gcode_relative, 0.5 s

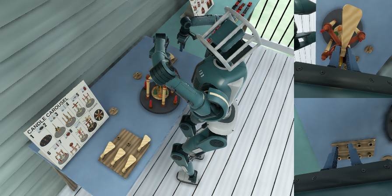R 297 -382 183, 0 0 -100, 15 99 0, 28. L 362 -10 308, -1 -3 -100, 97 -24 0, 17. Base. Camera 120 934 1249, 20 -59 -78, -95 -32 0

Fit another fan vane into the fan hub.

T2 G91 G1 X-0.1 Y2.1 Z15.0 A0.0 B0.0 C-0.5 S19.7
